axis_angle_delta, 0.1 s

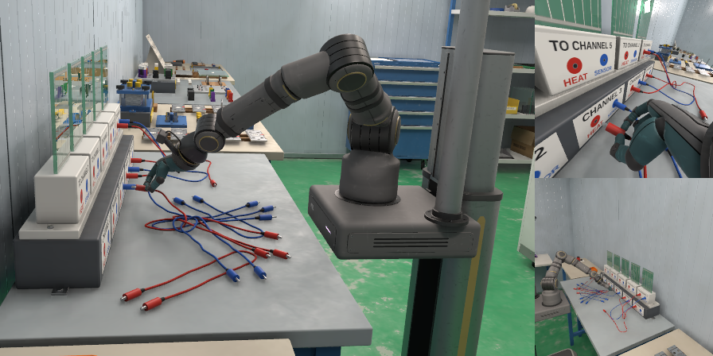R 559 -26 50, 58 13 -81, 15 -99 -5, 1, tips 16 30 90, 16 50 92, 6 38 52. Base. Camera 502 1276 439, -16 -95 -26, -99 15 5

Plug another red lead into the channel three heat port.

position: 1.7 -0.4 -1.5; rotation: -0.30 -0.34 -0.89 7.9; gripper: 0.0; thumb: 0.2 1.6 -1.0; index: 0.2 -1.5 -1.0; middle: 0.0 0.0 0.0
